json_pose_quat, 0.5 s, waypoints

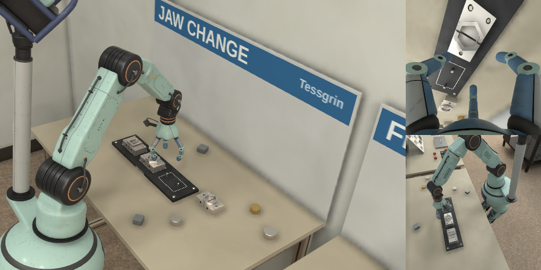R 457 183 78, 0 2 -100, 100 1 0, 92, tips 0 -54 146, 47 27 146, -47 27 146. Base. Camera -412 -1093 1128, 54 66 -53, 80 -60 7
{"arm": {"position": [0.457, 0.183, 0.078], "rotation": [0.005, -0.705, -0.710, -0.007], "gripper": 0.092, "thumb": [0.000, -0.054, 0.146], "index": [0.047, 0.027, 0.146], "middle": [-0.047, 0.027, 0.146]}, "base": [0.000, 0.000, 0.000]}

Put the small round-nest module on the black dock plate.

{"arm": {"position": [0.480, -0.006, 0.078], "rotation": [0.000, -0.710, -0.704, -0.003], "index": [0.048, 0.028, 0.147]}}
